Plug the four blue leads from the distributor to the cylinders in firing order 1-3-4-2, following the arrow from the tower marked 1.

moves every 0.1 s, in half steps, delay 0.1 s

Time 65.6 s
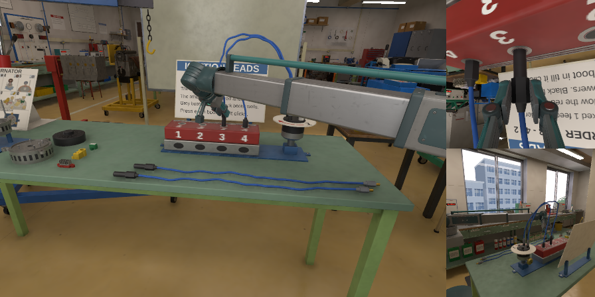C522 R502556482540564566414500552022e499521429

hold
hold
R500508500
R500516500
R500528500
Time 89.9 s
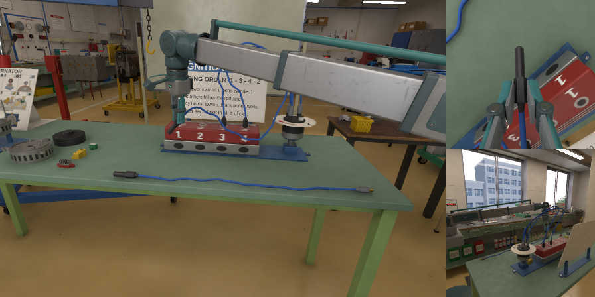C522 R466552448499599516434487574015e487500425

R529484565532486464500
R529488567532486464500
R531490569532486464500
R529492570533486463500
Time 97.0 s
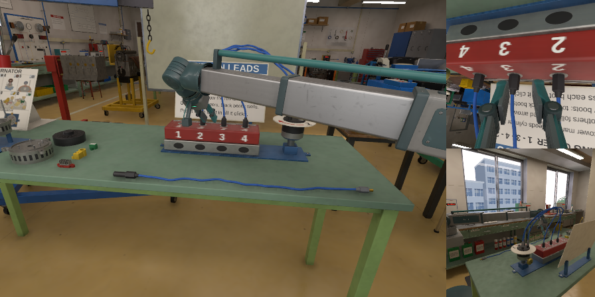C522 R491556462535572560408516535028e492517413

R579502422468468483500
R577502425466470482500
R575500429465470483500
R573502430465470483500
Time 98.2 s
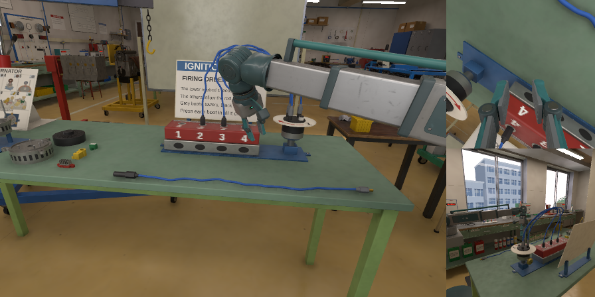C522 R529558428534589532416544467028e529510395

R582514455468470483500
R583514457466470482500
R583516460466470482500
R585518464466470482500
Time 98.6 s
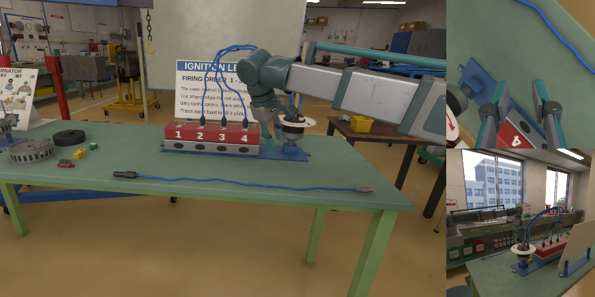C522 R542560420538590521429543445028e540511392

R588520467468470483500
R591522469468468483500
R593524473468468483500
R597526476466470482500
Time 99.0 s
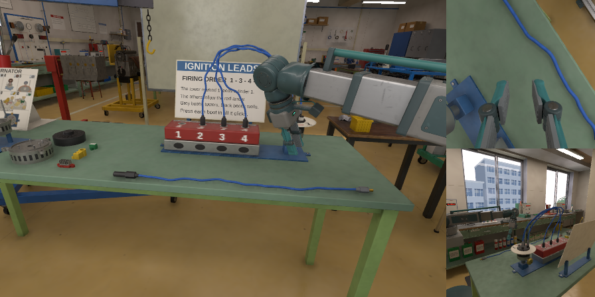C522 R557563414543589512444537426028e550515391

R599530480466470482500
R602532482466470482500
R605534484468468483500
R611536486468468483500
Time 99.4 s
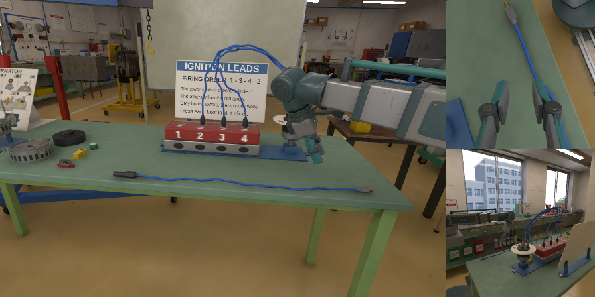C522 R573568411551586503462526411028e561520391

R617536486468470483500
R621538487468470483500
R618538487471472485500
R604534489475476486500
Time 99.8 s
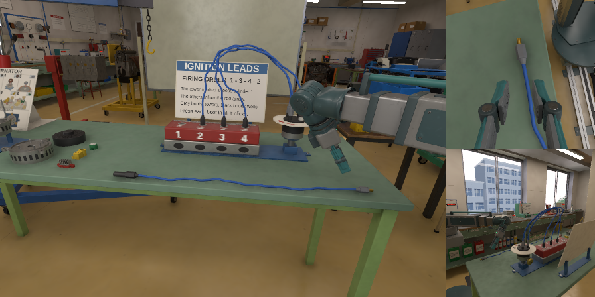C522 R592574408559581497480511403028e574528391

R580526491482484491500
R546514495
R521506499497496498500
hold
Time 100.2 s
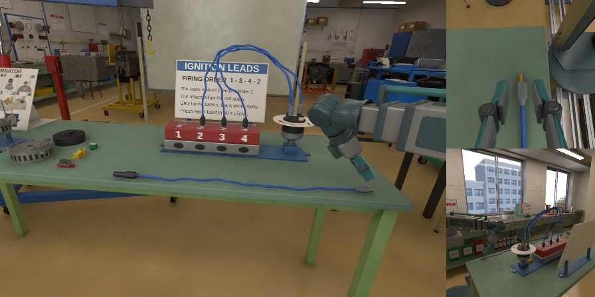C522 R606579407564577494491500400028e585533390

hold
hold
R500518500
R500536500
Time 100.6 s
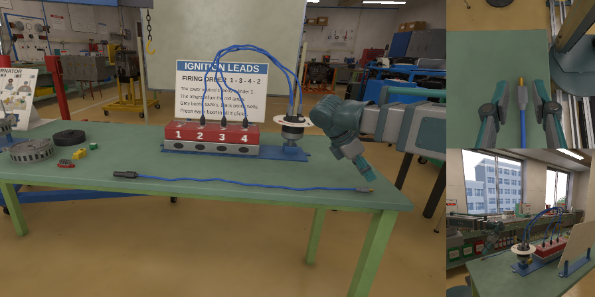C522 R607579407564577495492500400028e585534390

R500552500
R500554500
R500546500
R500534500
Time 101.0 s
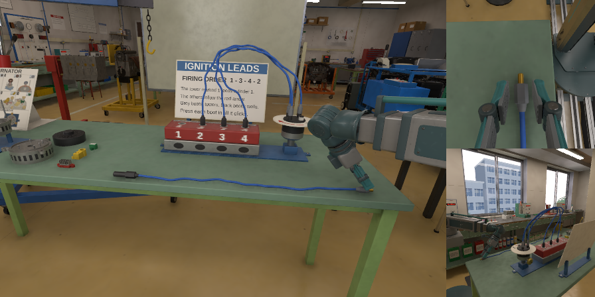C522 R607587407564576495492500400028e585539390

hold
hold
hold
hold
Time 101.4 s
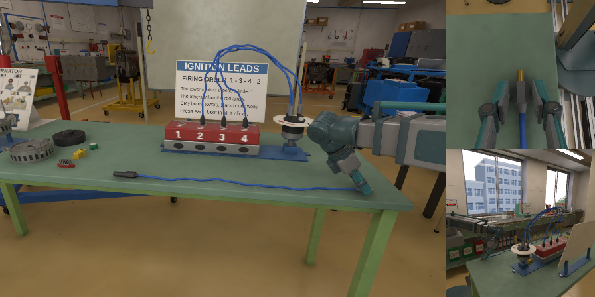C522 R607590407564577495492500400028e585543390

R500500500500500500472
hold
hold
hold
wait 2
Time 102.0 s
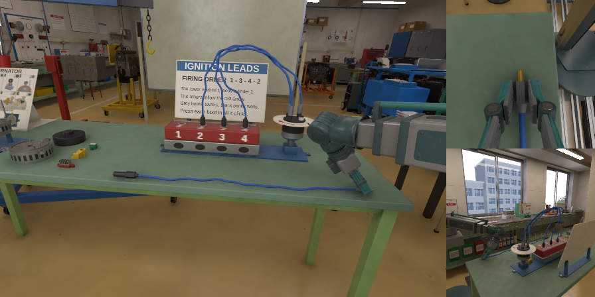C522 R607590407564577495492500400018e585543390

hold
R500490500
R500476500
R498454499500500503500
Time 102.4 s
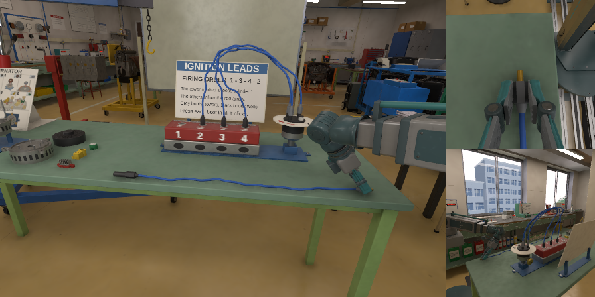C522 R607589407564577495492500400018e585543390

R497436500502502507500
R497416500508506516500
R497400500513510525500
R498396503517514533500
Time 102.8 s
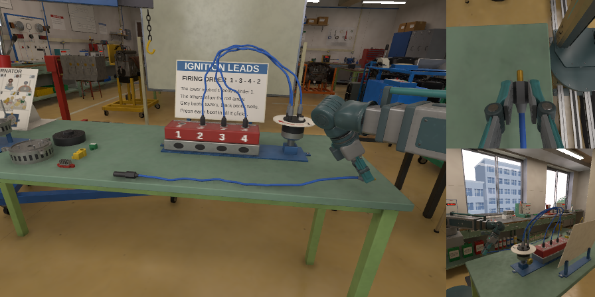C522 R606578407560580495490502401018e586534389

R495398506519516537500
R492404514518516539500
R488412519520516540500
R484418528520516540500
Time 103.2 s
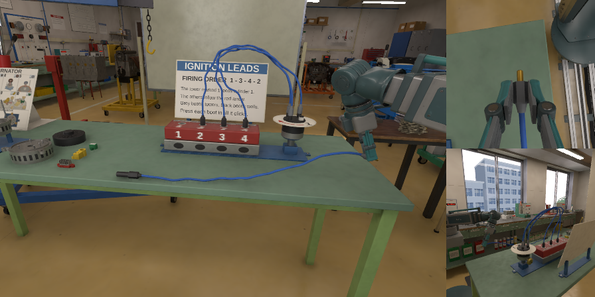C522 R605562408541591500480509402018e594516387

R481426535520518540500
R479432544520518540500
R476440552520518540500
R474450558521516541500
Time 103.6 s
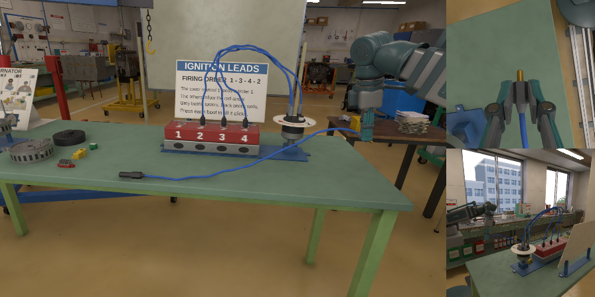C522 R602550414520598508468514406018e601502388

R470458563521516541500
R469466567521516541500
R469472570521516541500
R468478571521516541500
